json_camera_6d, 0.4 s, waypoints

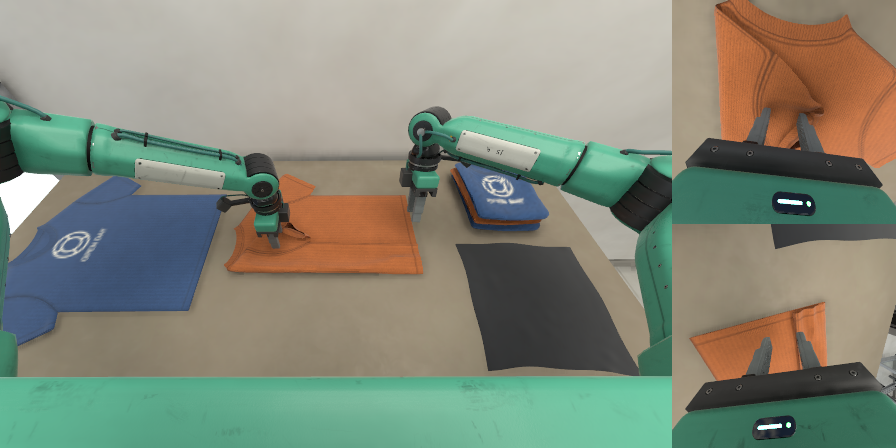R 195 -29 677, 0 83 56, 1 56 -83, 37. L -155 33 707, 0 62 79, -1 -79 62, 40. Base. Head 0 52. Camera 1406, 0 -61 -79
{"right": {"position": [0.195, -0.029, 0.677], "rotation": [1.000, -0.005, 0.003, 0.005, 0.563, -0.827], "gripper": 0.037}, "left": {"position": [-0.155, 0.033, 0.707], "rotation": [-1.000, 0.007, -0.009, -0.011, -0.786, 0.618], "gripper": 0.040}, "base": [0.000, 0.000, 0.000], "head": [-0.001, 0.907]}

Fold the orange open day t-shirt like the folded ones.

{"right": {"position": [0.196, -0.033, 0.679], "rotation": [1.000, -0.005, 0.003, 0.006, 0.569, -0.822], "gripper": 0.037}, "left": {"position": [-0.155, -0.041, 0.765], "rotation": [-1.000, 0.007, -0.009, -0.011, -0.788, 0.616], "gripper": 0.040}, "base": [0.000, 0.000, 0.000], "head": [-0.001, 0.907]}
